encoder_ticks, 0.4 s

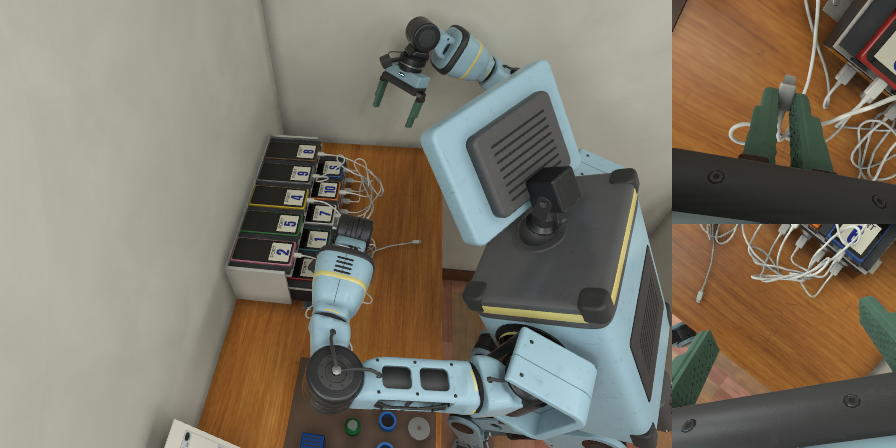R joints 132 51 -66 80 107 -102 -33, 568 -302 304, 15 40 -90, 94 -34 0, 110. L joints 134 35 -93 111 94 -94 118, 487 149 135, 11 9 -99, 68 -73 0, 11. Torso joints 339. Base. Camera 181 655 1125, 33 -53 -78, -88 -47 -5
3554,2627,1296,2958,3269,888,1674,110,3575,2447,994,3307,3115,974,3391,11,339,0,0,2048

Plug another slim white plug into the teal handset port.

3550,2628,1294,2960,3269,891,1673,110,3551,2283,1001,3237,3102,999,3360,0,341,0,0,2048
